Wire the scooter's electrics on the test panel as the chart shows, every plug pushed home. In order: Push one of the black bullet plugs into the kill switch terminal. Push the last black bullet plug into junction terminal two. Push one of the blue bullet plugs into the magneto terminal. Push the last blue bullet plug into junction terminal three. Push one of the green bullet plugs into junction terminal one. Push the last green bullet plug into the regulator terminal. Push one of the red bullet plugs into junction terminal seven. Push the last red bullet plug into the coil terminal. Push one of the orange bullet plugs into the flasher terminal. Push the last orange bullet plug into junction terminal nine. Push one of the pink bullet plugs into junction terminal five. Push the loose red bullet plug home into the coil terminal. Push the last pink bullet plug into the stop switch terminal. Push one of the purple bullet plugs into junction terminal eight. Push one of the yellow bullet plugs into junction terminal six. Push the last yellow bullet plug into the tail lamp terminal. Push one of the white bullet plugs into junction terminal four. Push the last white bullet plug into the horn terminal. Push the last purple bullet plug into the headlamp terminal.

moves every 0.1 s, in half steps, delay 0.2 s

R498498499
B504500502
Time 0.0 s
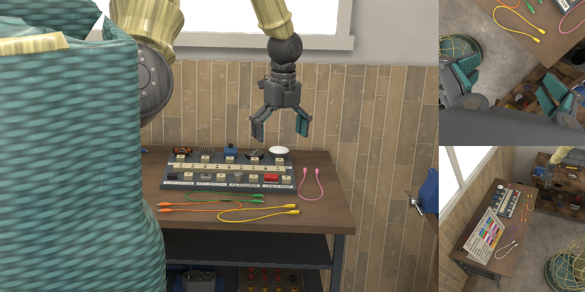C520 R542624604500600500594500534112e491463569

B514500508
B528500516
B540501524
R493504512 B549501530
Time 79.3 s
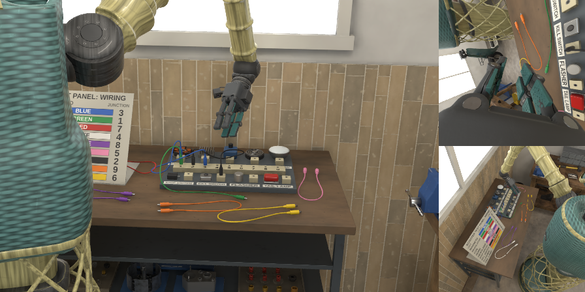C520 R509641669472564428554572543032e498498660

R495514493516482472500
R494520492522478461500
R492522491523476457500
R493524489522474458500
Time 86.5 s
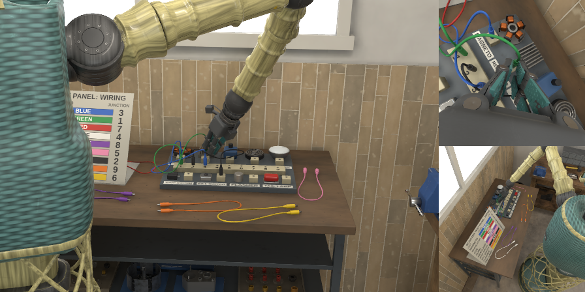C520 R497674714463583541574500567010e547531621

hold
R494496498
hold
R494502498
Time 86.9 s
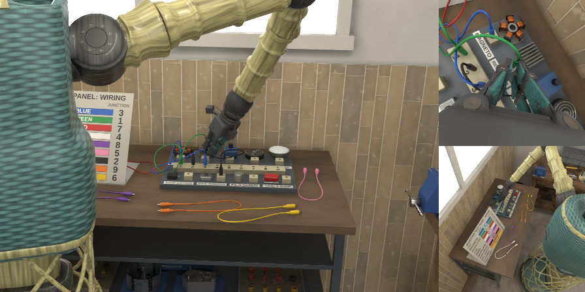C520 R497674714462583541574500567010e547530622

R493510496
R493516496
R497516497
R502512501
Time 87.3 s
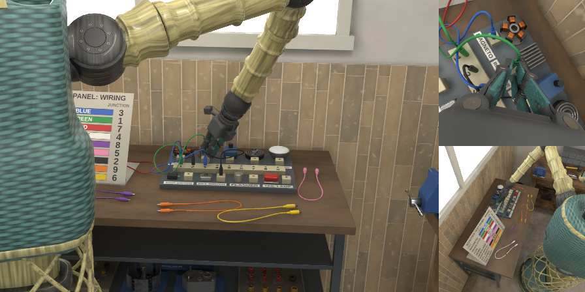C520 R496675713463583541574500567010e546530623

R503514500
R503516500
R503520500
R503524500
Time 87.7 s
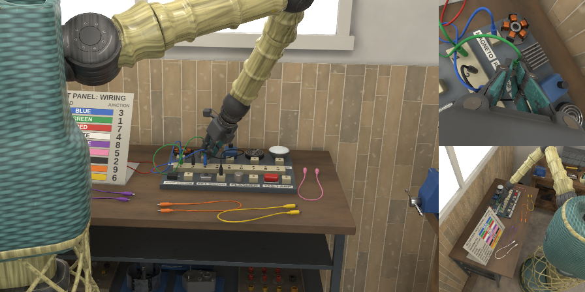C520 R495677713462583542574500567010e548534622

R503526500
R501524498
R503518500498502496500
hold
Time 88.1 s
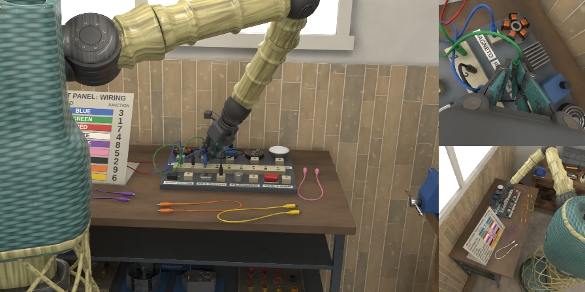C520 R495678714461582542574501567011e549538620

hold
R506504499
R506492499
R504488501
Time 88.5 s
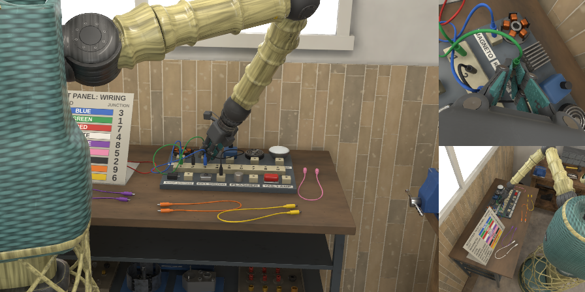C520 R495679713461581543574500567010e550539620

R498488499
hold
hold
hold
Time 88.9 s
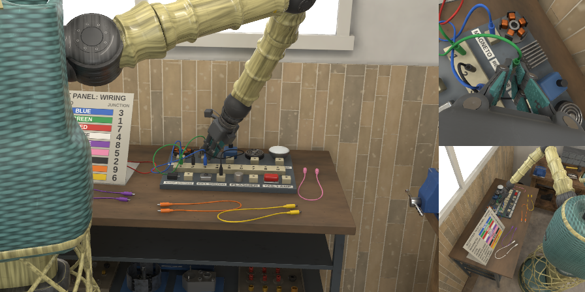C520 R496677714463583542575500567010e548534622

hold
R503502500498500499500
R503504500
R500510500498500499500
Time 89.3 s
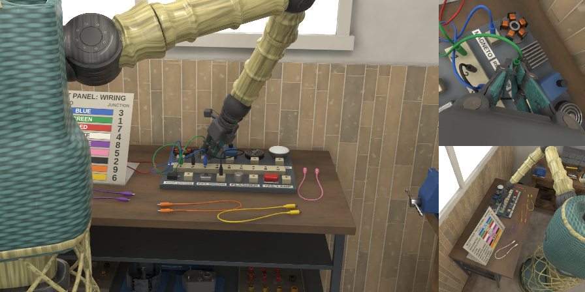C520 R496677713463583542575500567010e548534622

R500514500
R500510500
R498504499
hold
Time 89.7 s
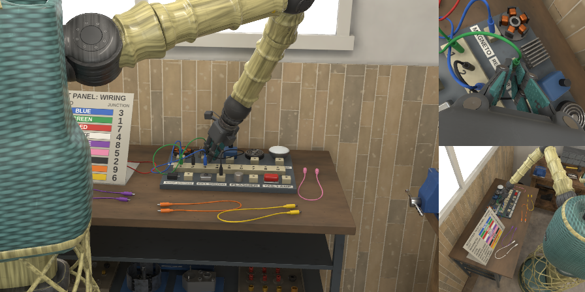C520 R497679714463583541574500567010e547535623

hold
R498508499
R498512499
R498514499
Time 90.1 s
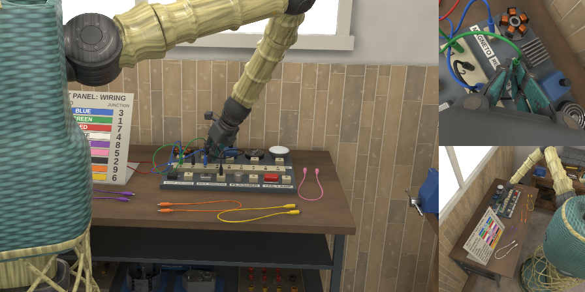C520 R497679714463583541575500567010e548535623

R500514500
R500516500
R500516500
hold
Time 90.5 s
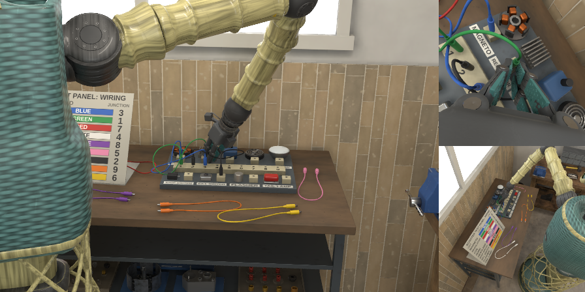C520 R497680714463583542575500567010e548537622

R498510499
hold
hold
R500506500
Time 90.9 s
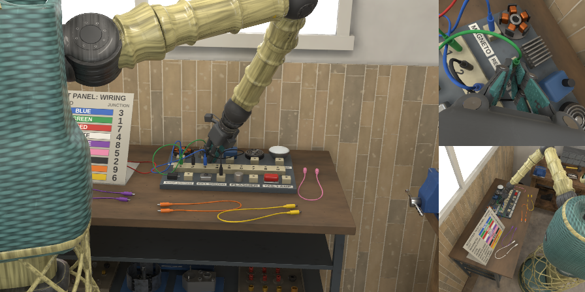C520 R497681714463583542575500567010e548538623

R500502500497500497515
hold
R498502499498500499500
R498498499
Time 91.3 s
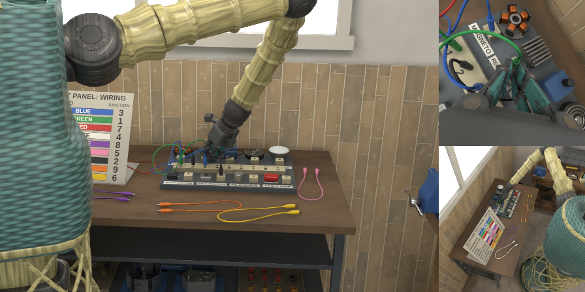C520 R497681714463583541575500567017e548538623

hold
hold
hold
R502474494500500500506
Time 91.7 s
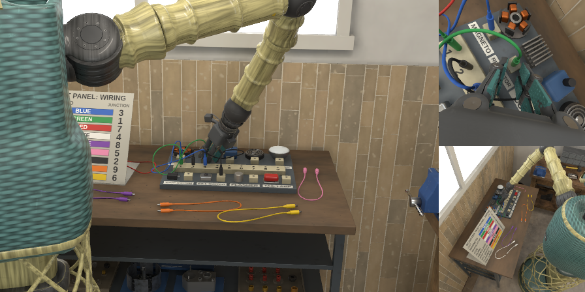C520 R497681714463583541575500567025e548537624

R507448488
R510426485497502500500e492434475
R507418482495504503500e481418482
R502412486488510505500e468404491
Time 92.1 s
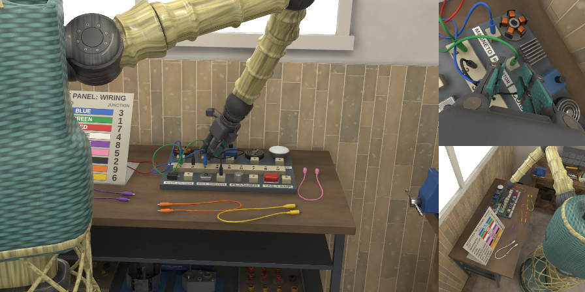C520 R498674712463584541575500566031e548532621

R492410488474522512500e454396506
R480412493465532517500e441400521
R466418500462536520500e435410531
R452430507462536520500e433428540
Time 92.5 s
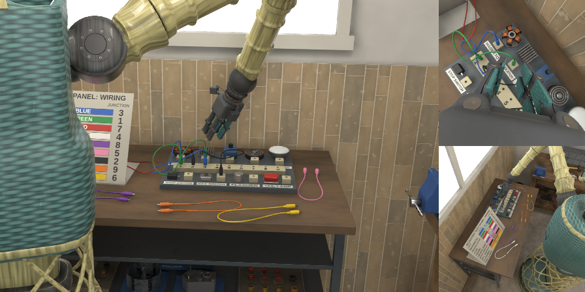C520 R499655709462586534582514556031e541512619

R437446513462536520500e433446549
R428462518462538518500e434464557
R425478524463538519500e440482562
R426492526464538522500e446496564
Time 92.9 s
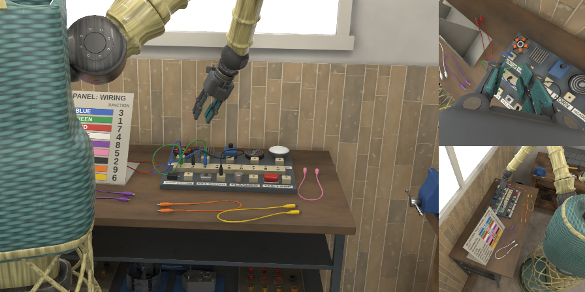C520 R488642711457588522589538524031e525494628

R427500528464538522500e450506563
R430504530465538520500e461514553
R426502532465538520500
R422498534465540520500
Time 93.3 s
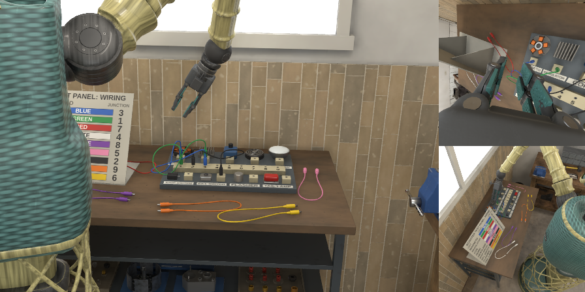C520 R472640717449585511584552485031e511491642

R421498538466540519500
R427500546468540520500
R434500554468540520500
R438504552466540521500
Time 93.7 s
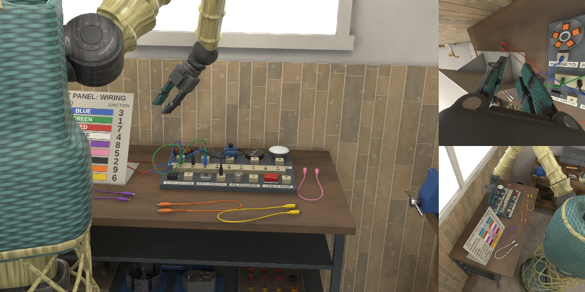C520 R455640726439579506566554448031e502494654

R432506544468540523500
R423508532469540521500
R418516520469540521500
R421530510468540523500
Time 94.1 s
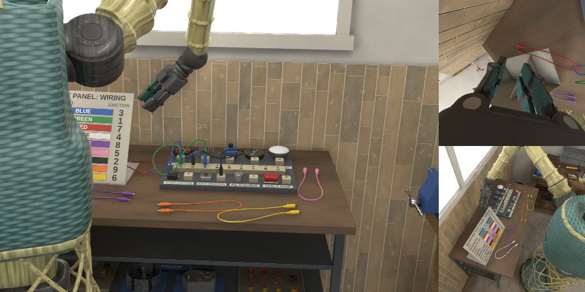C520 R441641736429570507537545419031e494500664

R430548499468540526500
R444564492468540526500
R460578485468540526500e536590520
R472588484471538525500
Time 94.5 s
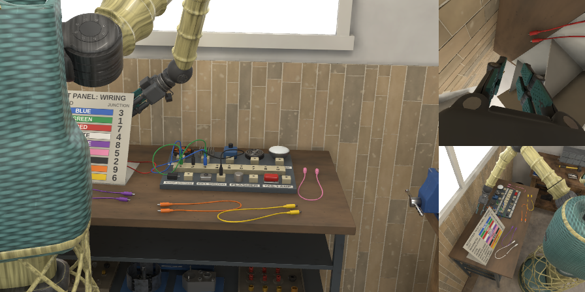C520 R424649738421560513504526404031e493511671

R480598486475534524500
R492596491479528519500
R499576494489518509500
R501548496497506503500
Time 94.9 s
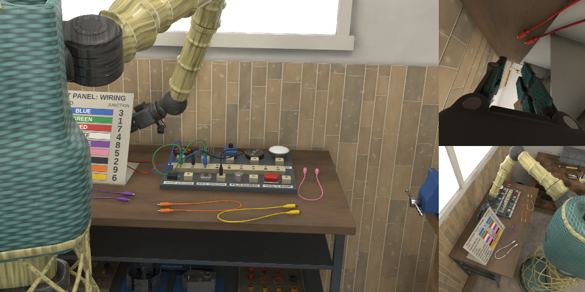C520 R417669736416549523476503403031e500532675

R501522496
hold
hold
hold
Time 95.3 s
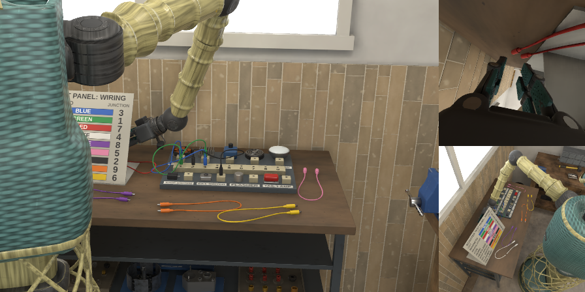C520 R418678735415547525471499404031e502545677

R490508502500498500490
R479514503
R473518504501496498500
R475518505501496498500
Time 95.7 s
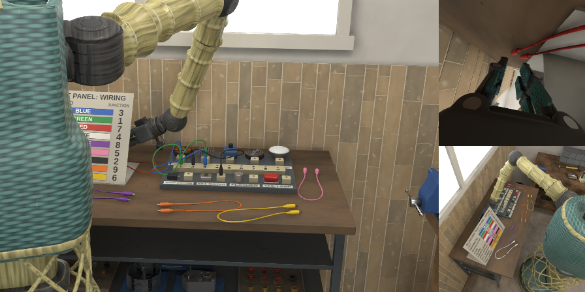C520 R416679735415547524472499404022e501545677

R479522503
R486524501
R494518501e487518510
R498510499
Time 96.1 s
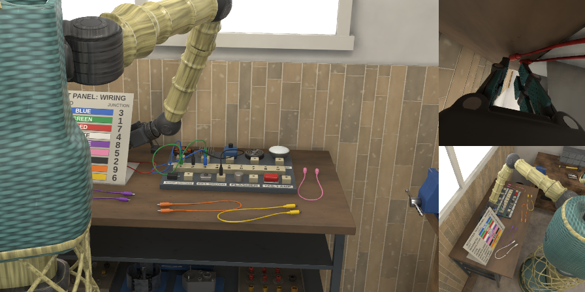C520 R411684736415547523474500403021e497549681

R498504499
hold
hold
R500500500500500500478
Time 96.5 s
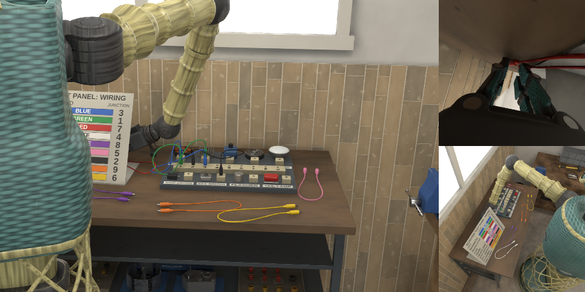C520 R411686736415547523474500403021e495551682

hold
hold
hold
hold
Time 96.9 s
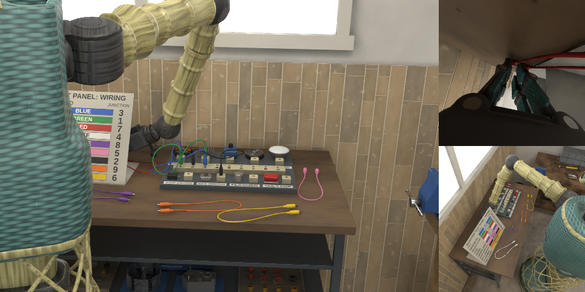C520 R411686737415547523474500403011e495552682

hold
R498498499500500500510
R498498499500500500507
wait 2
R497500500500506500500
